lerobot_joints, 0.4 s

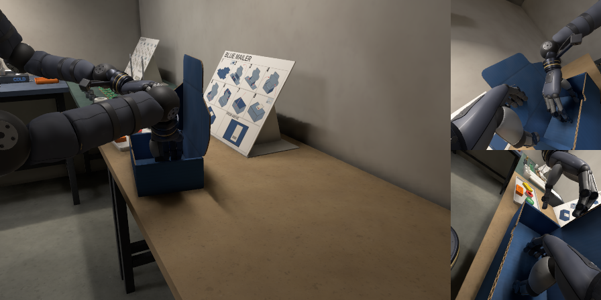R joints 16 22 -29 89 54 -67 -49, 475 -103 817, 1 0 -100, 33 94 0, 63, tips 15 8 125, 21 85 126, 4 86 125, -13 86 121, -28 88 109. L joints 24 37 -54 99 -97 15 136, 506 17 925, 33 -51 -80, -43 67 -60, 68, tips 15 -5 124, 22 -90 125, 4 -87 125, -12 -88 122, -27 -89 109. Torso joints 802. Base. Camera 248 -892 1170, 43 84 -34, 89 -45 1
{"right_j1.pos": 16.1, "right_j2.pos": 21.5, "right_j3.pos": -28.7, "right_j4.pos": 89.3, "right_j5.pos": 53.5, "right_j6.pos": -67.5, "right_j7.pos": -49.2, "right_grip.pos": 66, "right_thumb_x.pos": 14.9, "right_thumb_y.pos": 7.7, "right_thumb_z.pos": 124.7, "right_index_x.pos": 21.4, "right_index_y.pos": 85.5, "right_index_z.pos": 125.6, "right_middle_x.pos": 3.9, "right_middle_y.pos": 86.0, "right_middle_z.pos": 125.3, "right_ring_x.pos": -12.9, "right_ring_y.pos": 86.4, "right_ring_z.pos": 121.5, "right_little_x.pos": -27.7, "right_little_y.pos": 88.3, "right_little_z.pos": 108.9, "left_j1.pos": 24.3, "left_j2.pos": 36.8, "left_j3.pos": -53.8, "left_j4.pos": 98.8, "left_j5.pos": -97.3, "left_j6.pos": 15.1, "left_j7.pos": 136.3, "left_grip.pos": 71, "left_thumb_x.pos": 14.9, "left_thumb_y.pos": -5.1, "left_thumb_z.pos": 124.1, "left_index_x.pos": 22.1, "left_index_y.pos": -90.1, "left_index_z.pos": 125.3, "left_middle_x.pos": 4.0, "left_middle_y.pos": -87.0, "left_middle_z.pos": 125.1, "left_ring_x.pos": -12.2, "left_ring_y.pos": -88.1, "left_ring_z.pos": 121.9, "left_little_x.pos": -26.9, "left_little_y.pos": -88.5, "left_little_z.pos": 109.4, "t1.pos": 802.1, "forward.pos": 0.0, "left.pos": 0.0, "turn_left.pos": 0.0}

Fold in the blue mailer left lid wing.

{"right_j1.pos": 16.2, "right_j2.pos": 21.0, "right_j3.pos": -29.0, "right_j4.pos": 86.8, "right_j5.pos": 53.9, "right_j6.pos": -66.6, "right_j7.pos": -50.9, "right_grip.pos": 64, "right_thumb_x.pos": 10.9, "right_thumb_y.pos": 11.8, "right_thumb_z.pos": 123.6, "right_index_x.pos": 20.6, "right_index_y.pos": 85.1, "right_index_z.pos": 125.9, "right_middle_x.pos": 3.6, "right_middle_y.pos": 91.3, "right_middle_z.pos": 126.5, "right_ring_x.pos": -12.9, "right_ring_y.pos": 86.3, "right_ring_z.pos": 121.5, "right_little_x.pos": -27.8, "right_little_y.pos": 88.4, "right_little_z.pos": 108.9, "left_j1.pos": 21.1, "left_j2.pos": 32.7, "left_j3.pos": -51.1, "left_j4.pos": 98.8, "left_j5.pos": -110.2, "left_j6.pos": 15.1, "left_j7.pos": 145.5, "left_grip.pos": 71, "left_thumb_x.pos": 14.9, "left_thumb_y.pos": -5.2, "left_thumb_z.pos": 124.1, "left_index_x.pos": 21.1, "left_index_y.pos": -88.1, "left_index_z.pos": 125.3, "left_middle_x.pos": 4.2, "left_middle_y.pos": -89.3, "left_middle_z.pos": 125.1, "left_ring_x.pos": -12.1, "left_ring_y.pos": -87.7, "left_ring_z.pos": 121.8, "left_little_x.pos": -27.2, "left_little_y.pos": -90.2, "left_little_z.pos": 109.3, "t1.pos": 802.4, "forward.pos": 0.1, "left.pos": 0.0, "turn_left.pos": 0.0}
